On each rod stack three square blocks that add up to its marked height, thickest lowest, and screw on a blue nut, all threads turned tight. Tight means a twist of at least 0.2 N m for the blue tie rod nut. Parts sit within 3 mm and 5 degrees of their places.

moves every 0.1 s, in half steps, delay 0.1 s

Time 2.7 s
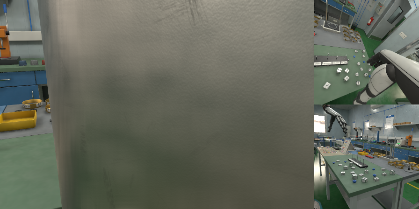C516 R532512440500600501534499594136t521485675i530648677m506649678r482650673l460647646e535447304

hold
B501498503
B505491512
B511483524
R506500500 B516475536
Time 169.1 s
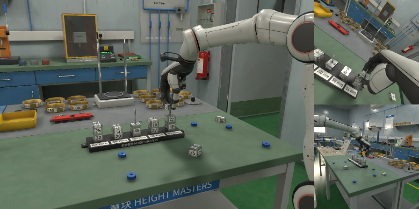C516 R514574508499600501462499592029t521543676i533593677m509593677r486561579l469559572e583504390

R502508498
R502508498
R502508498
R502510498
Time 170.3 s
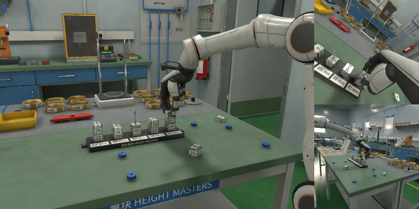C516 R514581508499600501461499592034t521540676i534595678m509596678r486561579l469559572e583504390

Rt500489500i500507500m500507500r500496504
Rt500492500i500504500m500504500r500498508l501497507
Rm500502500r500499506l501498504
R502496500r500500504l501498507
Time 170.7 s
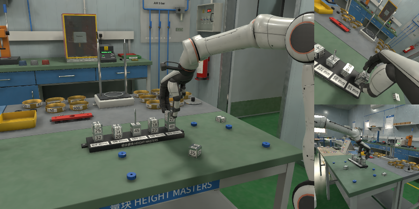C516 R514581508499600500461499592050t521531676i534602678m509602678r486558586l469557577e583504390

R502490500r500500503l501499506
R504482500r500500503
R508470503500498500500i500501500r500500503
R515462511500494500500r500500503l500500501
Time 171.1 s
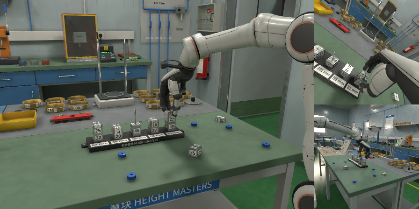C516 R514579508499600500461499592050t521530676i534602678m509602678r486558590l470555584e583504390

R530464522500486500500r500500503
R544474535500478500500t500502500i500498500m500498500
R557486546500472502500t500504500i500496500m500495500
R564498553498468502500
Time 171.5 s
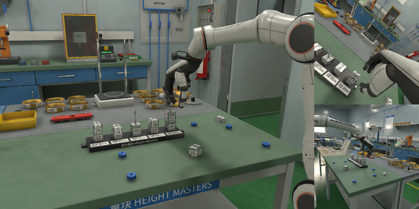C516 R523572515500600500447499585047t521532676i534600678m509600678r486558593l469555584e584505394

R570516555500466500500t500503500i500496500m500496500
R570534555500466500500t500503500
R561556548500472502500i500499500
R551574540500476502500t501513498i499494499m499493498r500500497l501501498
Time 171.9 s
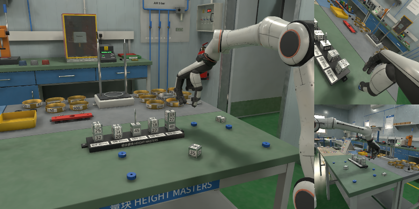C516 R537579527500600500428500569039t521536676i534597678m509596678r486558593l469555584e586509407

R534580525500484500500t500499500i500501500m499500500r500500501l501500500
R521570514502492500500t501508498i499496499m500496499r500500499l501500499
R510548505502496500500t500495501i500502501m500504501r500500502l500500502
R504530500l500500501
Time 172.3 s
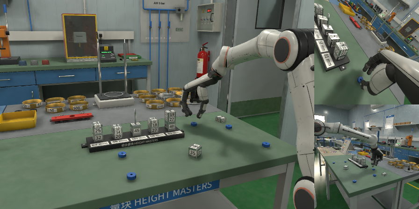C516 R543595531500600500422500562030t522542675i533594677m509593677r486557593l470556584e587513414

R500512498m500503501
hold
hold
hold
hold
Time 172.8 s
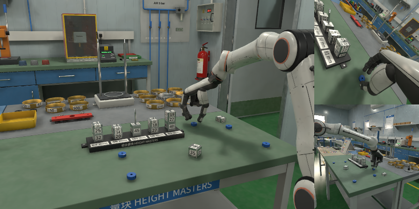C516 R543596531500600500422500562037t522538676i533596678m509596678r486558594l470556585e587513415

hold
R502504498
R502510498
R502518498
R502522498
R502520498
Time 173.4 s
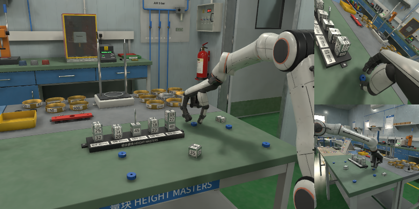C516 R543599531500600500422500562037t522538676i533596678m509596678r486558594l470556585e587513415

R502514498
hold
R500500498
Rt500502500i500497500m500497500
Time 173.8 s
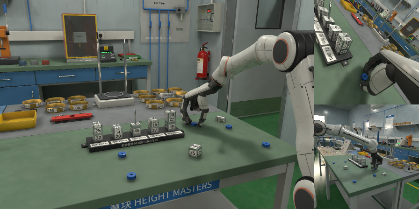C516 R543602531500600500422500562037t522538676i533596678m509596678r486558594l470556585e587513416

Rt500508500i500491500m500492500
R500502498t500511500i500488500m500488500
Rt499500500i500499500m500499500
Rt500505499i500496499m500497499r500500498l500500498
Rt501512497i499494498m500496498r500500496l501500496
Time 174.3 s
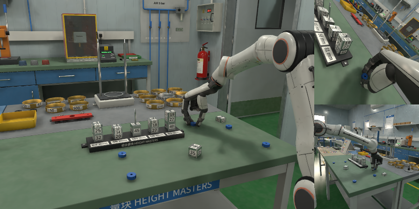C516 R543602531500600500422499562022t521545676i533588679m509587678r486558594l470556585e587513416

R502502498t502517496i499491498m500491497r500500496
Ri499491497r500500496l501501496
Ri499490497m500492497r500500496l501501496
Rt501514496r499500496
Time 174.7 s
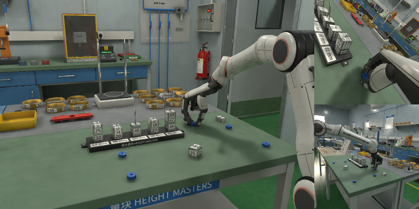C516 R543602531500600500422499562018t521548676i534587678m509586677r486557589l470556580e587513416

Rr499501496l500501497
Rr500501496l500501497
hold
Rr500501496l500501497
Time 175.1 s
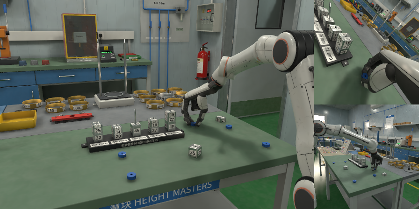C516 R543602531500600500422500562017t521548676i534586678m509586677r486558584l470557576e587513416

hold
R502500498
R502494498r499502499l500501499
R500488498
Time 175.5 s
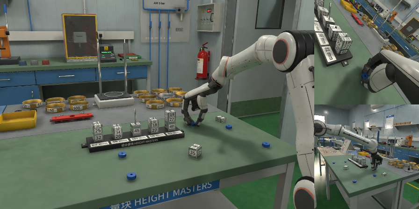C516 R543602531500600500422500562017t521548676i534586678m509586677r486559580l469559573e587513416

R498478498
R494468494t503515496r500501499
R481446483
R464426469
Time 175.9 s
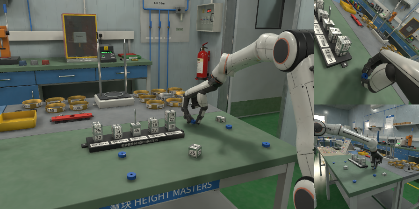C516 R542597530500600500422500562017t521547676i534586678m509586677r486560580l469559572e587512413

R451418458
R443418454
R437424449
R432434443498500500500
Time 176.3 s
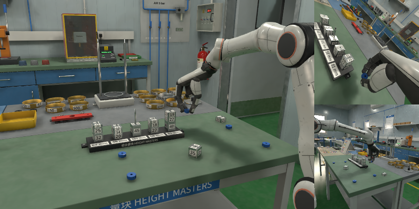C516 R532582523500600501422500562017t521547676i534586678m509586677r486561579l469559572e585508406

R434454443
R437472449
R455492463
R474504476
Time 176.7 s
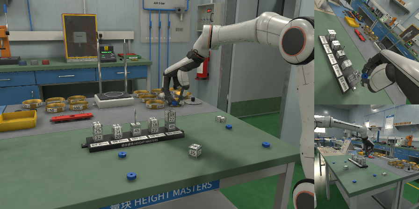C516 R516571510500600500422500563017t522547676i534586678m509586677r486561579l469559572e583506397

R489506487
R498506494
hold
hold
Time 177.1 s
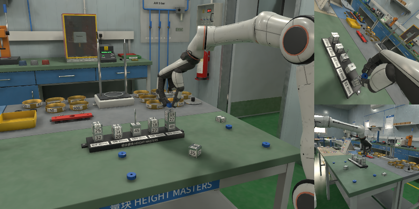C516 R514573508500600500422500562017t522547676i534586678m509586677r486561579l469559572e583505397

R502498500
hold
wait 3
R502500498t503516495m499494498
R504502498
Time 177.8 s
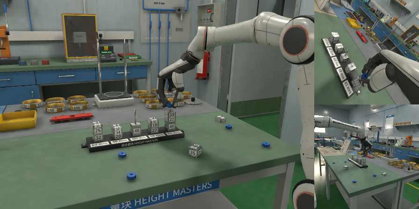C516 R514573508500600500422500562017t522547676i534586678m509586677r486561579l469559572e583505397

R504502498
R504502498
R502506498t502513496i498492498m500495498
R502508498t502510497i498493498m500496498
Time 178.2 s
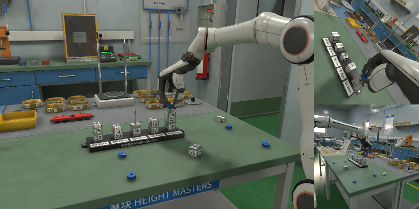C516 R514574508500600500422500562017t522548676i534586678m509586677r486561579l469559572e583505397

R502508498
R502508498500502498500
R502506498500518498500t502512497
R502502500500534500500m500496499
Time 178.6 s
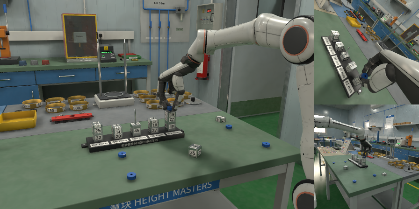C516 R514576508501600500423501564018t522547676i534586678m509585677r486561579l469559572e583505397

R502502498500546500500t502515496i499492498m500495499
R502502498500552498500t502517495i498491498
R502502500500548498500t502516495i498491497
R502502500502540498500
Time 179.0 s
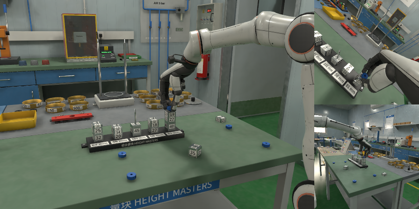C516 R514576508499600499450501586017t522547676i534586678m509585677r486561579l469559572e583504392

R502502500502526496500
hold
hold
Rt502515496i499492498
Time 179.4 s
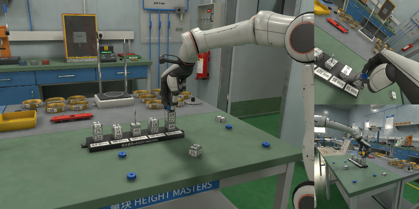C516 R514576508500600500464501593017t522547676i534586678m509585677r486561579l469559572e583504390

Rt501507498i499497499m500498499
R504502500500500500500t500499500i500501500m500501500
hold
Rt500499500i500502500m500502500
Rt500498500i500502500m500503500
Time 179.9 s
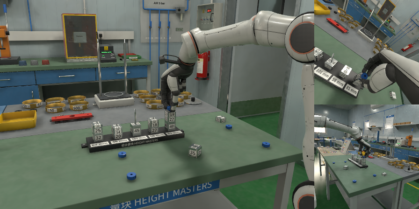C516 R514576508500600500464501593021t522545676i534588678m509586677r486561579l469559572e583504390

hold
hold
Ri500501500m500501500r500499502l500499502
R518496507m500501500r500499505l501498505
R539494519t500499500m500502500r500498505l502496506
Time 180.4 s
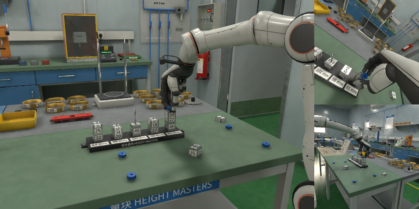C516 R515576508501600499464501593025t522543676i534590678m509589677r486560581l469559573e583504391

R529494522502500502500r500498509l501498507
R495496520t499499500l500499505
R456500501500500500500r500499506l500500505
R431498477
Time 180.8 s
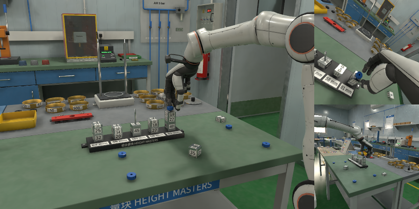C516 R517576513500600500463500593027t521542676i534590678m509591677r486557590l469556581e582505393

R443498454t505502500r500500502l501500502
R474498442t511509500m500500501
R519496463t504505500r500500501
R548496499t500501500
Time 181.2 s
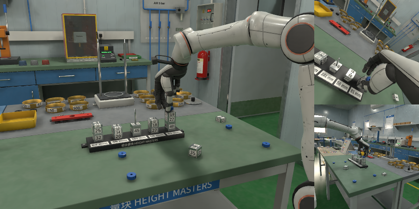C516 R508576503500600500463500593028t522542677i534590678m509592678r486557593l470556584e583503388

R569500523m499495498
R574502527m499490497
R540500531m499492497
R489500537i498491498m500499500
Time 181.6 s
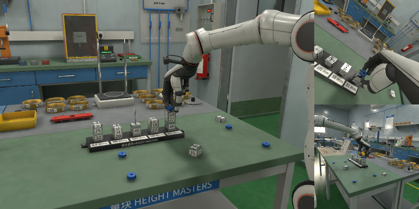C516 R521576508500600500463500593029t522543677i535595679m509590678r486557593l470556584e585503389

R446498520i499497499m500502500
R427500487i499500500
R443498456i500501500
R474496442t510510499
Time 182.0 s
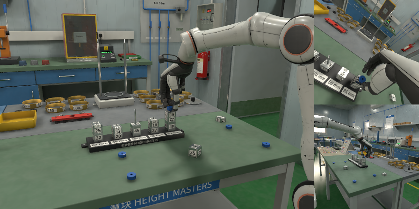C516 R512576511500600499463501593035t513534677i533590678m509591677r486557593l470556584e581505394

R519496463
R550496498t500501500l500500501
R569500523t499499500
R574502527m499490498
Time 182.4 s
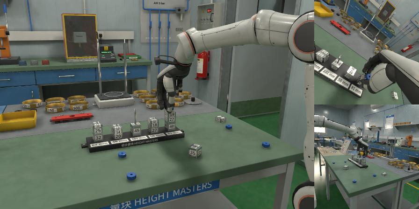C516 R514575505500600501463499593030t522543677i534591678m509598679r486557593l470556585e584503387

R542500531m500492498
R491500537i498491499m500499500
R446500520
R427500487i500499500
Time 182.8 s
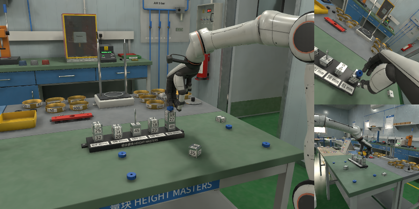C516 R519576511499600500463500593026t521542676i534591678m509589677r486557593l470556585e583504391

R445496456t504503500i500501500
R474498444t509510499
R519496463
R548496497t500501500
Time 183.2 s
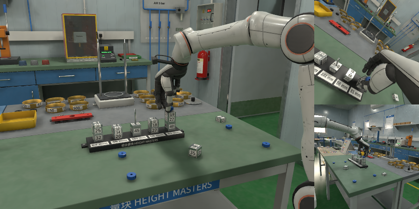C516 R508576503500600500463500593027t522543676i533590678m509592678r486557593l470556585e583503388

R569500523t499499500
R574502527m499490497
R542500531m499492498
R491500537i499491498m500499500
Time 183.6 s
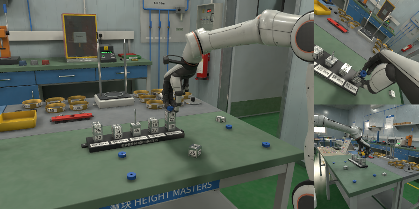C516 R520576508500600500463500593029t521542676i534595679m509590678r486557593l470556585e585503389

R446500520i500497499
R427500487i500499500m500502500
R443496456i500501500m500501500
R474496442t510510499
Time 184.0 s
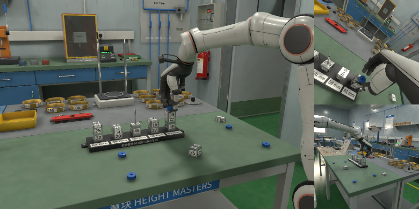C516 R512576511500600499463501593035t513534677i534590678m509590678r486557593l470556585e581505394

R521496465t503505499
R550498500t500501500
R571500523
R574502525m499491497
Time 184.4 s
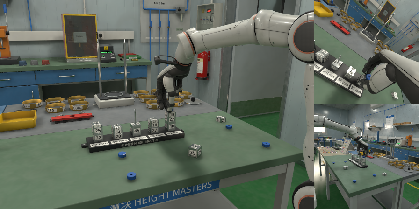C516 R512575504500600501463499593030t522543676i534590678m510598680r486557593l470556585e583503388

R540500531m500493498
R491500537i498491498m500499500
R446498520
R429498487i500499500m500502501
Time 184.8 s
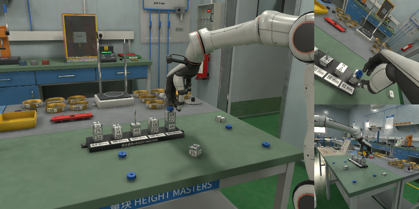C516 R517576512500600499463500593026t521542676i533590678m509589677r486557593l470556585e582505393

R443496458i500501501
R474498442t509510499
R519498463
R550496498t501501500
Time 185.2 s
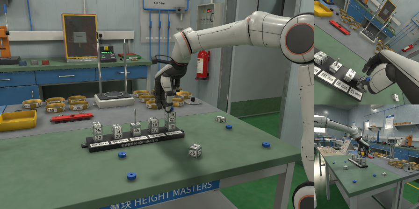C516 R508576505500600500463500593028t521542677i533591678m509591678r486557593l470556585e581504390

R569498523t499499500
R576502527m499490497
R542500531m499492497
R491500537i499491497m500499499
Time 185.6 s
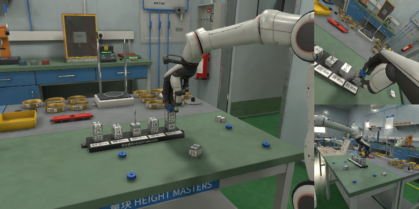C516 R521576508500600500463500593029t521542676i534596679m509590678r486557593l470556585e585503389

R446500520i500497499m500501500
R427500487m500502501
R443496458t504502500i500501501
R476498444t509510499
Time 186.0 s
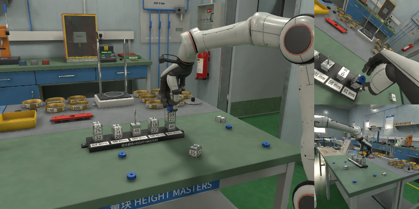C516 R510576509500600499463501593034t517535677i534590678m509590678r486557593l470556585e580505392

R521496463
R550496500t500501500
R569500523
R574502525m499490497
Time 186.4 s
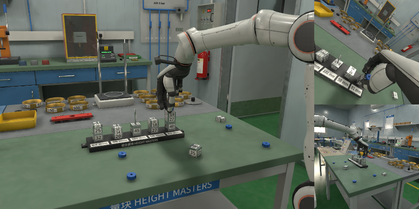C516 R514576505500600501463499593030t522543676i534591678m509598680r486557593l470556585e584503387

R557500518m500493497
R530498506i498491497m500499499
Ri499494498m500501500
Ri500499500m500502501
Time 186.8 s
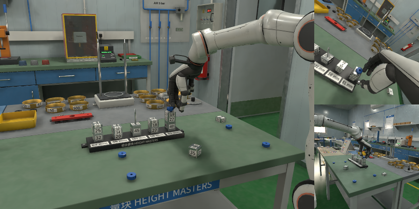C516 R523576508500600500463500593026t521542677i533590678m509589677r486557593l470556585e586503387

R500498500
R485500513
R464500530i500501500
R443500518
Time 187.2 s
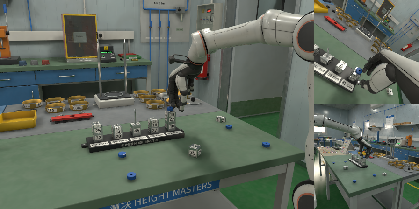C516 R520576510500600500464500593027t521542677i534590678m509591678r486557593l470556585e583504391

R427498487
R443496458t504502500
R474498444t510509499
R519496463t503504499
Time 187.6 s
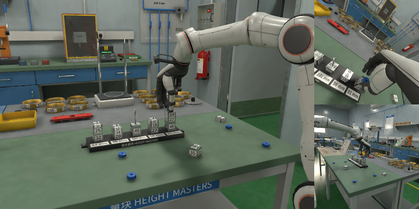C516 R509576508500600499463501593031t519539677i533591678m509591678r486557593l470556585e580505392

R550496498t500501500
R569498523
R574502525m499490497
R542500531
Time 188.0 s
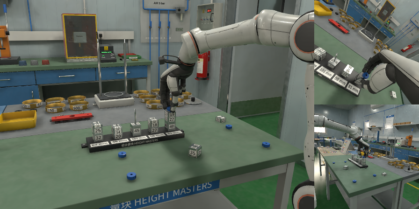C516 R517576506500600500463499593031t522542677i535597679m509593678r486557593l470556585e585503388

R491500537i498491498m500499500
R447500518
R427500487i500499500
R443496458i501501500m500501500
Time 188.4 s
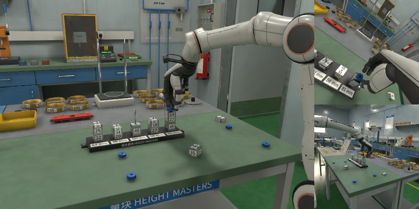C516 R514576512500600499463501593031t514537677i533589677m509590678r486557593l470556585e581505393

R472498442t510509499
R519496463t503505499i500501500
R550496498t500501499
R569500523t499500500
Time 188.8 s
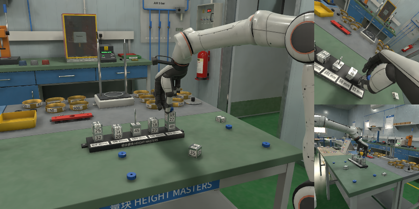C516 R510575503500600501463499593030t522543676i534590678m510597680r486557593l470556585e583503388

R576502527m499490497
R542500531m499492498
R491500537i498491499m500499500
R446500520
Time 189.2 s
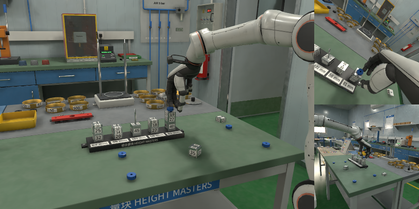C516 R521576509499600500463500593027t522542677i534592678m509589677r486557593l470556585e585503389

R427500487i500499500
R443496456i500501500m500501500
R472498442t512508499
R517498463t505505499
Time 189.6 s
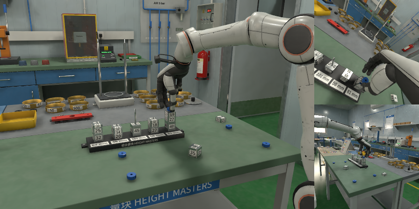C516 R508576506500600500463500593029t520541677i533590678m509590678r486557593l470556585e581504390

R550496500t501501500
R571498523t499500500
R578502528m498491498
R541500521i499496499m499492498
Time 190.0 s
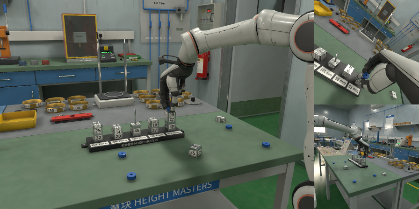C516 R517576506500600500463499593031t522543676i535598680m509593678r486557593l470556585e585503387

R489498515i499490498m500498500
R462498503502500500500i499494498m500501500
R467502492504500500500i500496499
R485498491
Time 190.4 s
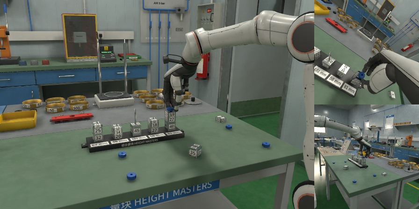C516 R516576509499600500463500593025t522543676i534590678m509589678r486557593l470556585e583504390

Ri500501500
R502498498i500502500
hold
Ri500501501
